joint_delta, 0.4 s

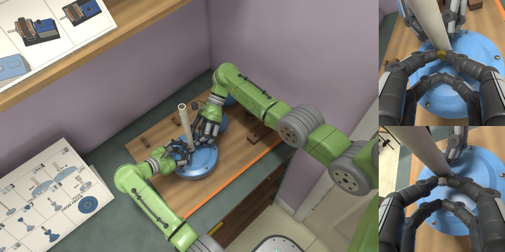R joints 2 17 59 15 98 -132 65, 555 -31 965, -21 74 -63, 93 -4 -36, 7, tips 18 -10 146, 18 13 146, -18 5 143, -18 -5 143. L joints 5 -3 58 45 94 -113 25, 567 32 962, 12 -83 -54, -95 5 -29, 6, tips 18 10 146, 18 -12 146, -18 -4 145, -18 5 144. Torso joints 738. Base. Camera 130 231 1786, 50 -28 -82, -63 -77 -12

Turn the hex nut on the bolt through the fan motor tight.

R501655399357546446573493t500514494i500480491m500488494r500512494 L506458445627486568394494t501472483i501542471m500536473r500464474 T496 B500500500
